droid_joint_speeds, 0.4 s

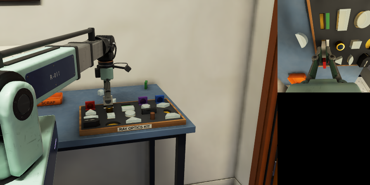R joints -65 90 103 103 0 -90 -114, 331 603 69, 0 0 -100, -1 -100 0, 11. Torso joints 628. Base. Camera 235 -493 462, 20 92 -33, 98 -21 -2

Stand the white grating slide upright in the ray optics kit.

[0.00, -0.05, 0.000, 0.000, 0.00, 0.05, 0.00, 1.00, 0.000, 0.000, 0.000, 0.000]
